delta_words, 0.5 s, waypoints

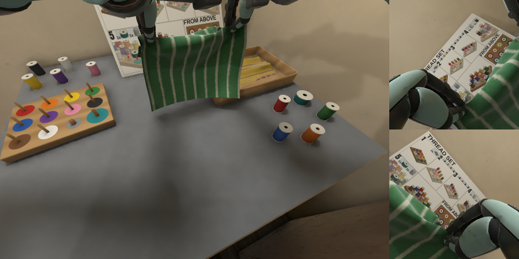R 79 122 360, -13 93 35, -33 -37 87, 0, tips 14 37 102, 18 49 106, 5 49 104. L -80 114 293, -8 93 36, 21 37 -91, 0, tips 13 -37 102, 18 -46 105, 3 -47 104. Base. Head 0 28. Camera 313, 0 80 60, 100 0 0

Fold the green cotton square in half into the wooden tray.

R right 31 up 35 away 58 tipaway 11 tipleft 4t504529482i498473485m499490495 L right 31 up 40 away 58 tipaway 11 cw 1 tipleft 2t506469480i497525486m501509495 B500500500
